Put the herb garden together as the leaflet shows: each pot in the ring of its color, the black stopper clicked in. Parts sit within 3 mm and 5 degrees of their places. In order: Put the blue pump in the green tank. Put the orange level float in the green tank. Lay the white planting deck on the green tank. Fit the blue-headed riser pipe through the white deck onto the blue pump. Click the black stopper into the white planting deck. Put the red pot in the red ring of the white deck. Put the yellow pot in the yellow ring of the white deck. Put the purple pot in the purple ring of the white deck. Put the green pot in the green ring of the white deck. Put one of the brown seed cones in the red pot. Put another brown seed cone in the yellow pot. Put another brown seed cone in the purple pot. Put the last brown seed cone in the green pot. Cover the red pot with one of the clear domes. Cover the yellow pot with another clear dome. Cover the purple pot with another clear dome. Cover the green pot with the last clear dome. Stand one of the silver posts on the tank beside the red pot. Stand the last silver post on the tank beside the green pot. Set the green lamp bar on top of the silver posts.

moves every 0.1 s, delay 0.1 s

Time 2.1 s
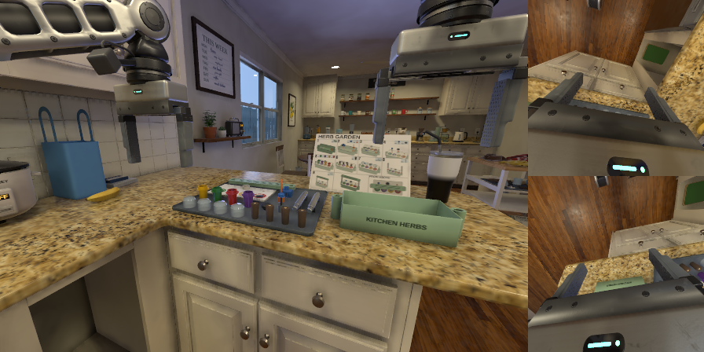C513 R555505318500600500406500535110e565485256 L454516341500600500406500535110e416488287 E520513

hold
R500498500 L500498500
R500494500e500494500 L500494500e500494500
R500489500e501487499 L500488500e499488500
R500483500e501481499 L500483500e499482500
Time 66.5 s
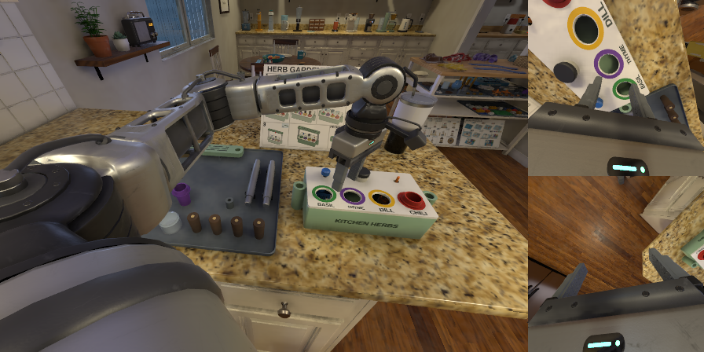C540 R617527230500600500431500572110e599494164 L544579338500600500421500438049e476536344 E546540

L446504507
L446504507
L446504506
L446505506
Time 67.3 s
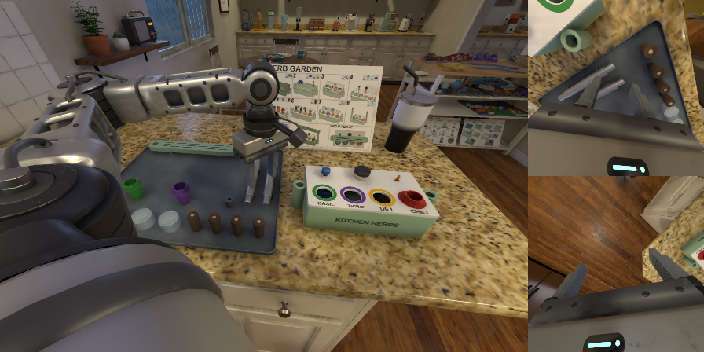C540 R617526230500600500431500572110e599494164 L497581344500600500421500438052e428534336 E546540

L447504507
L446504507
L447503506
L447503506
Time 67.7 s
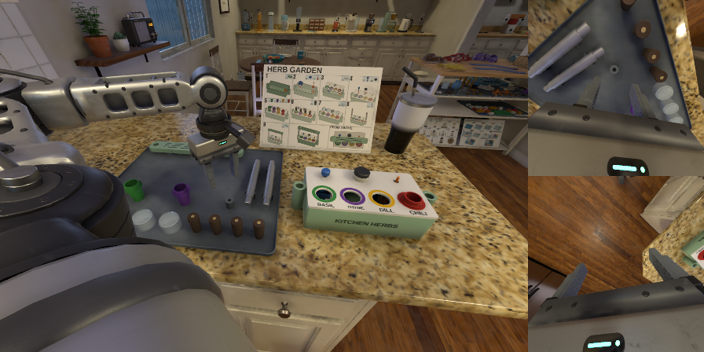C540 R617527230500600500431500572110e599494164 L473584347500600500421500438052e409530321 E546540

L447504507
L447504507e480494463
L447503507e484497466
L447503507
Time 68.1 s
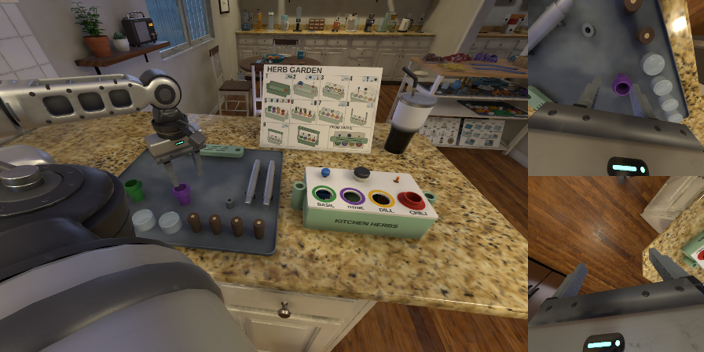C540 R617527230500600500431500572110e599494164 L450586349500600500421500438052e397526304 E546540

L446504507
L447504506
L447503506
L447503507e496502484
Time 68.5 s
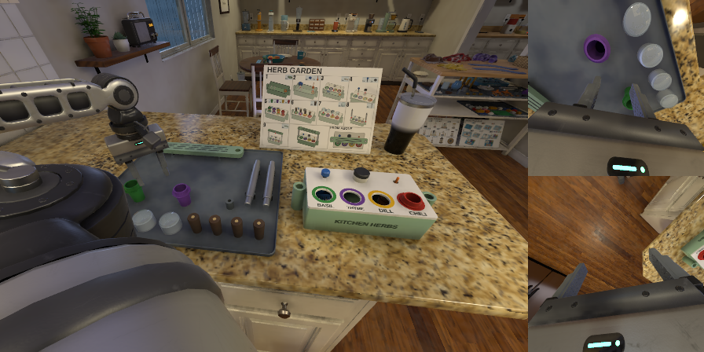C540 R617528230500600500431500572110e599494163 L427588352500600500421500438052e393524291 E546540

L447504507
L447504507
L449503506
L459503505
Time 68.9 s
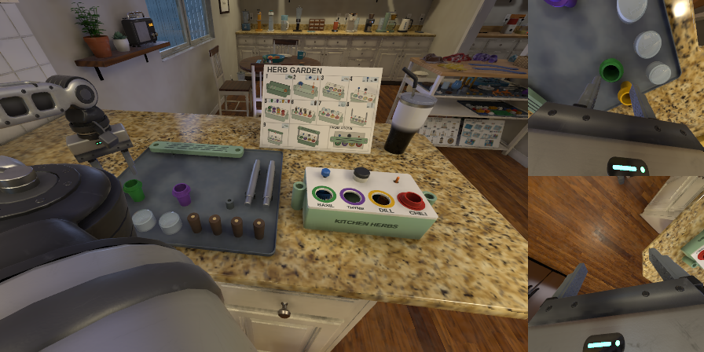C540 R617527230500600500431500572110e599494164 L404589355500600500422500438052e391524285 E546540

L470502504
L484501502
hold
hold
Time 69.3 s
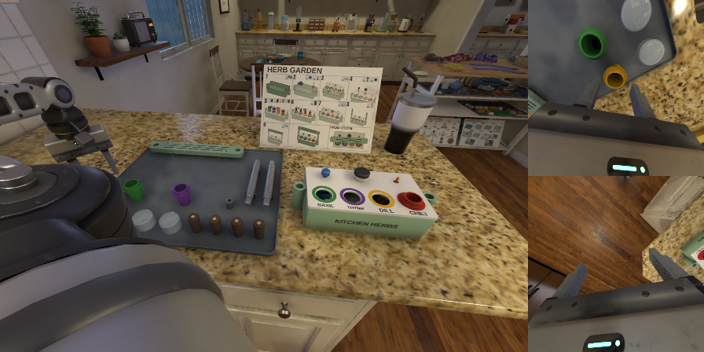C540 R617527230500600500431500572110e599494163 L393590357500600500421500438052e391525285 E546540

hold
L501506501
L501513502
L501515502
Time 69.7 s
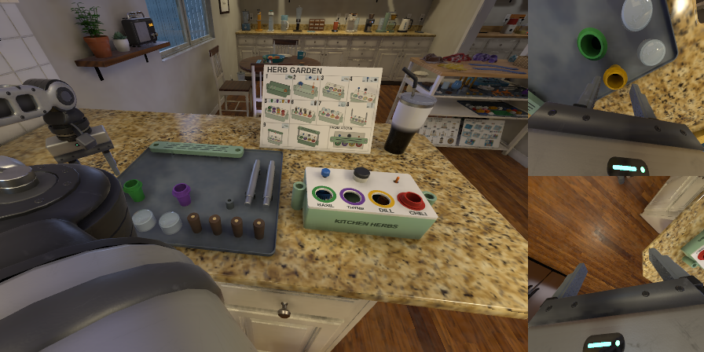C540 R617527230500600500431500572110e599494164 L393591357500600500421500438052e391525286 E546540

L500513500
L500508500
hold
hold
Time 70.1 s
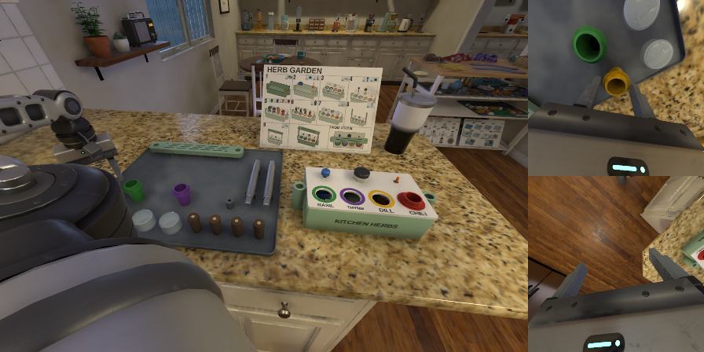C540 R617527230500600500431500572110e599494164 L393596357500600500421500438052e391526287 E546540

L500500500500500500473
hold
hold
hold
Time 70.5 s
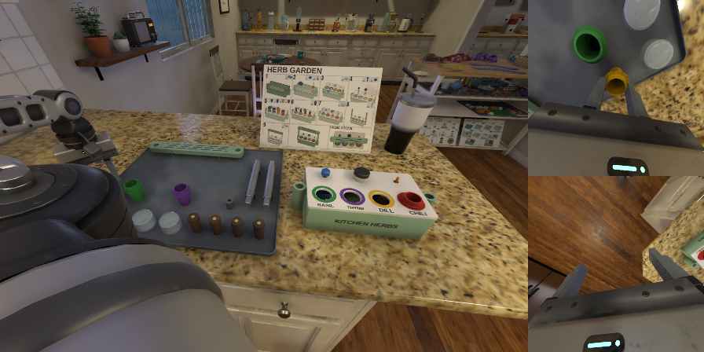C540 R617527230500600500431500572110e599494164 L393596357500600500421500438034e391526287 E546540

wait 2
L501487500e499501496
L503472499
L511461498
L520456497
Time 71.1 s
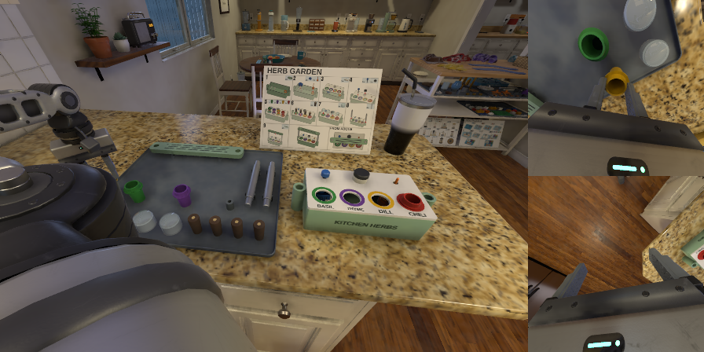C540 R617528230500600500431500572110e599495163 L394591357500600500421500438034e391527285 E546540

L533461496
L543471495
L550482494
L554491494
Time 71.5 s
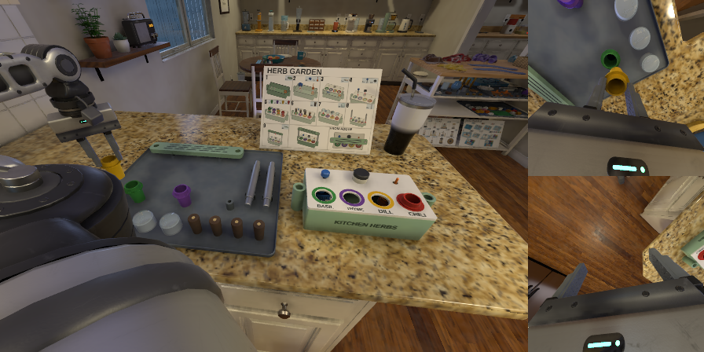C540 R617528230500600500431500572110e599495163 L407575355499600500422500438034e391522285 E546540

L555497494e504503516
L555499493
L555499493
L555499493
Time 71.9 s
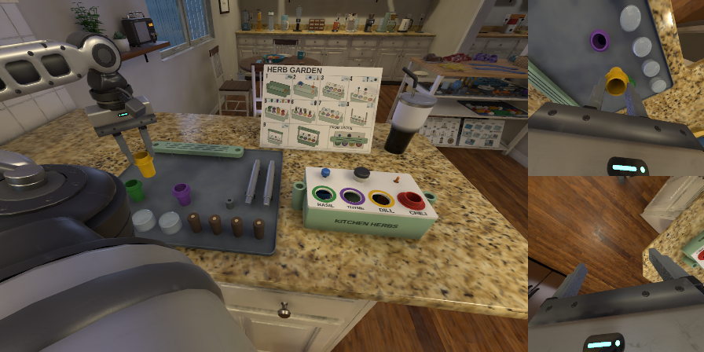C540 R617527230500600500431500572110e599494164 L431571352499600500422499438034e393521291 E546540

L555499493
L555499493
L555499494
L555499494500500500500
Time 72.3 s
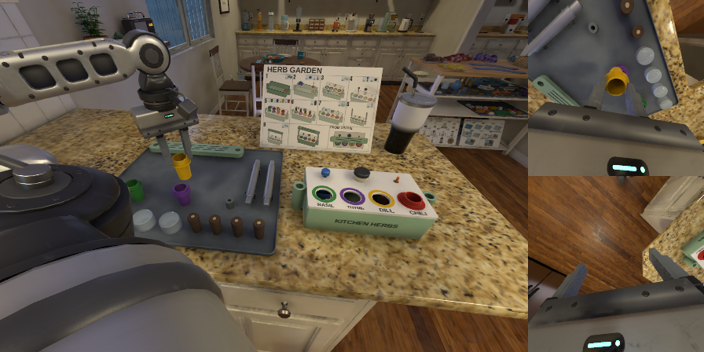C540 R617527230500600500431500572110e599494164 L455571349499600500421500438034e398522305 E546540

L555499494
L555500493
L555499493
L555499493
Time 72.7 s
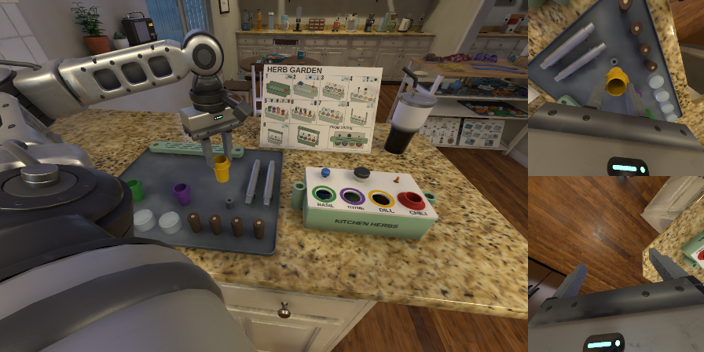C540 R617527230500600500431500572110e599494164 L479570346499600500421499438034e412529324 E546540

L555499494e551516534
L555499494e553512528
L555499493e555509523
L555500492e555501518
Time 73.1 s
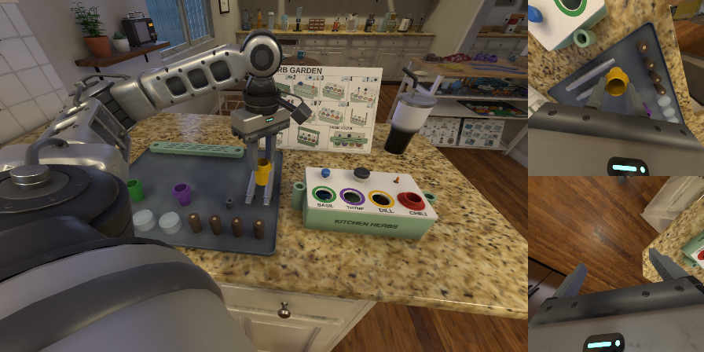C540 R617528230500600500431500572110e599494163 L503570343499600500422499438034e434537339 E546540

L555499493e552491513
Re500499500 L554498493e550486508
L554499493e550486505
L555499494
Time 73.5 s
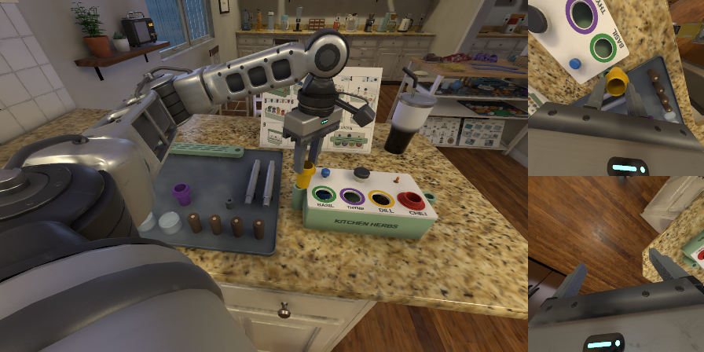C540 R617527230500600500431500572110e599494164 L527570340499600500422499438034e458534345 E546540

L555499494
L555500493
L555501494
L552504494
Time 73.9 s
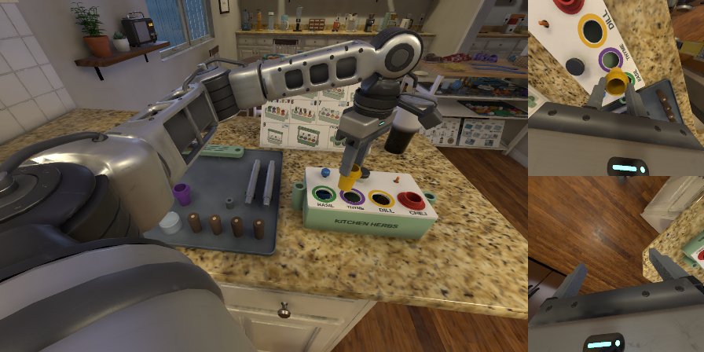C540 R617527230500600500431500572110e599494164 L551569337499600500422499438034e482531343 E546540

L541508495
L528510497
L514507499
hold
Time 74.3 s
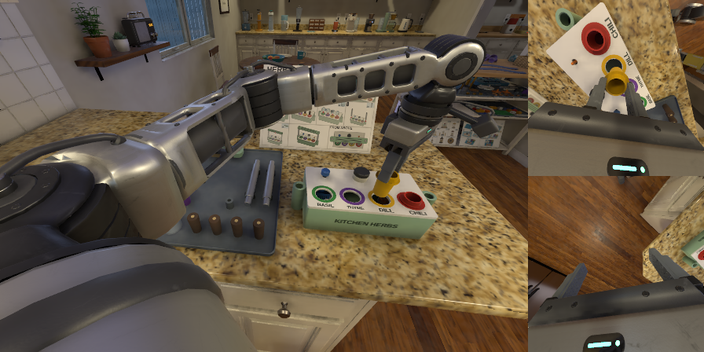C540 R617527230500600500431500572110e599494164 L569572335499600500422499438034e498531337 E546540

hold
hold
hold
L500508500
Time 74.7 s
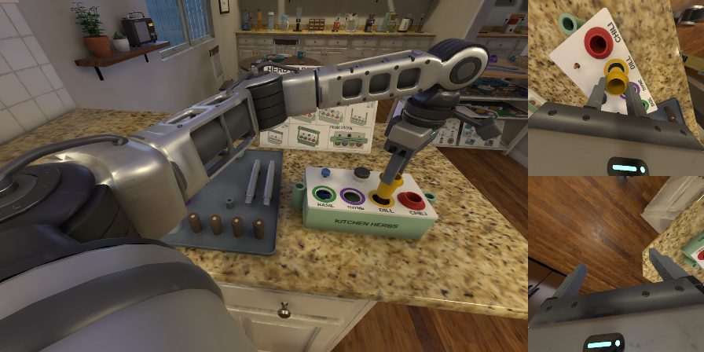C540 R617527230500600500431500572110e599494164 L570572335500600500422500438034e499532337 E546540

L500516499
L500520499e499505501
L500521500e498506501
L500519500
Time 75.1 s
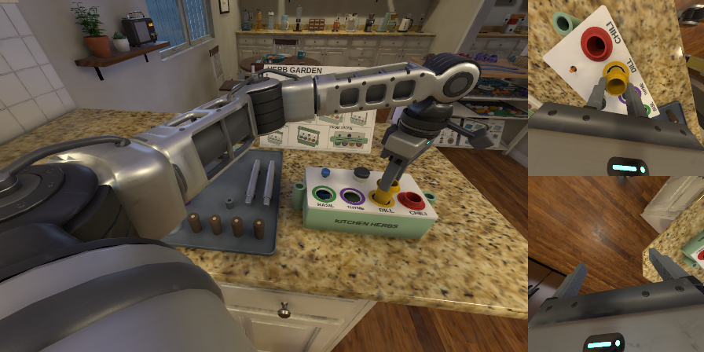C540 R617527230500600500431500572110e599494163 L570578334499600500421499438034e499534337 E546540

L500517500
L500513500
L500510500
L500506500
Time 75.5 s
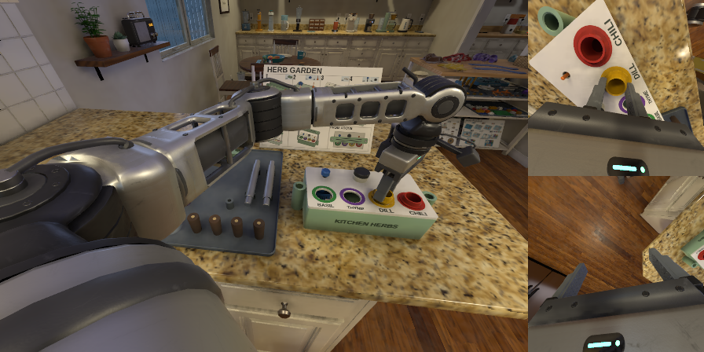C540 R617527230500600500431500572110e599494163 L570585334499600500421500438034e498537337 E546540

L500502500500500500515
hold
hold
hold
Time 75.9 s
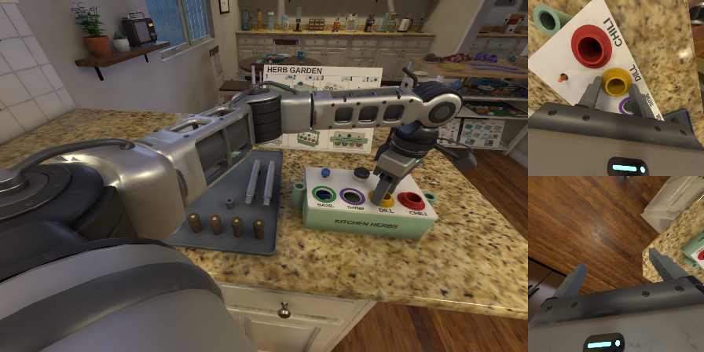C540 R617527230500600500431500572110e599494164 L570587334499600500421500438049e498538337 E546540

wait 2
L497488501
L491477501
L473478503
L456487505
